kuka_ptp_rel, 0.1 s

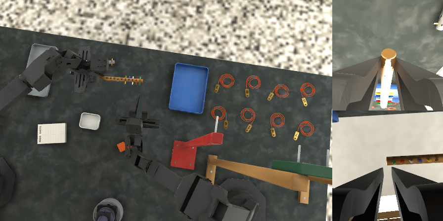R joints 68 32 104 -102 70 138, 419 -82 111, 99 1 -11, -1 100 1, 9. L joints 38 37 59 20 69 -56, 479 62 116, 2 -42 -91, 100 2 1, 13. Camera 247 -185 965, 16 1 -99, 9 -100 0

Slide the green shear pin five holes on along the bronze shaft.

R: PTP_REL {A1 -0.79, A2 0.11, A3 -0.87, A4 -0.50, A5 -1.19, A6 -0.62}
R: GRIP(9.1)
L: GRIP(8.8)
